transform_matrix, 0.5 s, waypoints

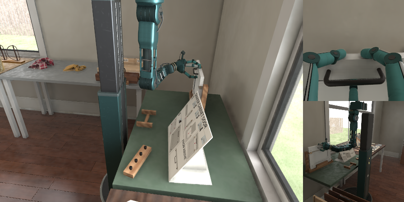R 398 277 298, 99 -13 -5, -14 -86 -49, 54, tips 0 -25 149, 22 13 151, -48 28 154. Base. Camera 145 -1004 712, -4 88 -47, 100 6 2
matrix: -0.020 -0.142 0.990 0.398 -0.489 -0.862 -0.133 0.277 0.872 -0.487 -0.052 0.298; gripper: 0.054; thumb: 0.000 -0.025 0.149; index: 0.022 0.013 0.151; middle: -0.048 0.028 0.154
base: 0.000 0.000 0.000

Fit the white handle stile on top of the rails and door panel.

matrix: -0.018 -0.143 0.990 0.391 -0.487 -0.863 -0.133 0.278 0.873 -0.484 -0.054 0.298; gripper: 0.061; thumb: 0.000 -0.028 0.149; index: 0.025 0.014 0.151; middle: -0.052 0.030 0.154
